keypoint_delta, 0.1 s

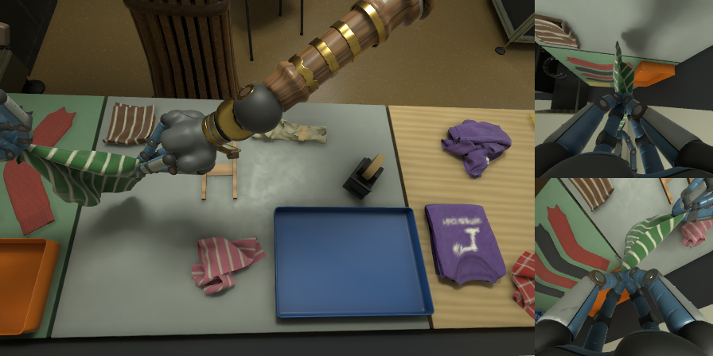R -400 448 232, 0 100 -2, 19 -2 -98, 0, tips 0 -9 179, 11 -1 178, 2 10 177, -8 2 179. L -214 563 253, -80 59 -11, 52 60 -60, 0, tips 0 8 183, 11 -2 182, 0 -10 184, -12 1 183. Base. Camera 800, 6 93 37, 100 -7 0

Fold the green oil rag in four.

R494508489500499498501499498t500524483i467501475m497468476r534498473 L496476482519520503517523504t500466479i458502468m500546467r543499468 B500500500
